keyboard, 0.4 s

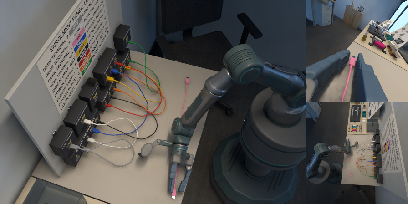R 65 1228 433, -18 35 -92, -98 -14 14, 20. Base. Camera 1254, -1 82 57, 100 1 0

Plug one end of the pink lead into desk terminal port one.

> f7
